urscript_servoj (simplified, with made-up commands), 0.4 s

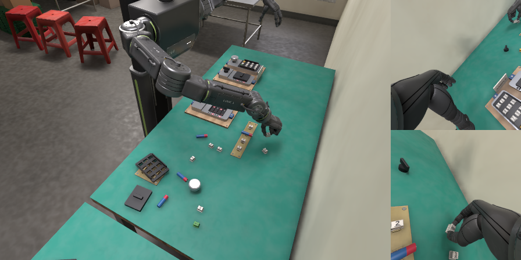R joints 89 24 -113 71 96 -30 1, 633 -56 56, 1 0 -100, 70 72 1, 5, tips 13 26 104, 13 50 105, 5 37 58, -8 34 52, -18 33 47. L joints -63 64 91 126 89 -81 10, 327 465 264, 0 0 -100, -100 0 0, 81, tips 13 10 103, 18 -89 104, 3 -90 105, -11 -90 102, -24 -88 86. Torso joints 694. Base. Camera 811 -768 763, -43 55 -72, 79 62 0
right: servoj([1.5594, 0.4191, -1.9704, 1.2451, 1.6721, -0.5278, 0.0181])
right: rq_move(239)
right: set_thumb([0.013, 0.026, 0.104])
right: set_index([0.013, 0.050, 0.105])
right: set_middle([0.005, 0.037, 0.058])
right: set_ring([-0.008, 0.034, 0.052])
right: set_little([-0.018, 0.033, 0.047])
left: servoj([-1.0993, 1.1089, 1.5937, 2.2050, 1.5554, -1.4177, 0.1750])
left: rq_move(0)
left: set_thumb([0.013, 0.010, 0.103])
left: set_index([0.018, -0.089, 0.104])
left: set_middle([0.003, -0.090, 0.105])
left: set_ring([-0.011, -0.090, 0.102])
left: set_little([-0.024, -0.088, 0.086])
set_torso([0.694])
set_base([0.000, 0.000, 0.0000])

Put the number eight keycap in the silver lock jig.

right: servoj([1.6239, 0.4959, -1.9995, 1.6467, 1.6119, -0.5046, -0.0428])
right: rq_move(255)
right: set_thumb([0.014, 0.036, 0.101])
right: set_index([0.015, 0.041, 0.102])
right: set_middle([0.005, 0.037, 0.055])
right: set_ring([-0.008, 0.034, 0.049])
right: set_little([-0.018, 0.034, 0.044])
left: servoj([-1.1001, 1.1087, 1.5919, 2.2055, 1.5535, -1.4154, 0.1750])
